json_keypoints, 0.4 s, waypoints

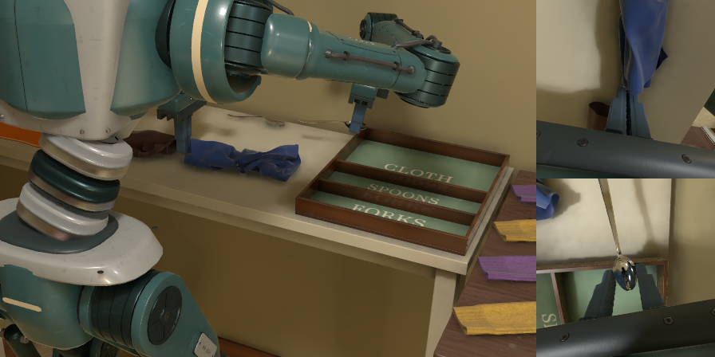R 553 -264 72, 14 19 -97, 98 11 17, 28. L 400 45 28, -1 0 -100, -100 6 1, 2. Base. Camera -886 -650 719, 82 33 -46, 38 -93 1
{"right": {"points": [535.9, -287.2, 188.2, 529.9, -266.5, 67.8, 576.4, -261.2, 75.7]}, "left": {"points": [401.9, 45.1, 148.3, 389.1, 46.1, 28.4, 411.3, 44.7, 28.1]}, "base": [0.0, 0.0, 0.000]}

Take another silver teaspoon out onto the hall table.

{"right": {"points": [549.4, -266.7, 181.3, 551.4, -243.8, 61.7, 592.3, -243.1, 69.8]}, "left": {"points": [401.8, 45.2, 148.3, 390.2, 46.1, 28.4, 410.1, 44.8, 28.1]}, "base": [0.0, 0.1, 0.000]}
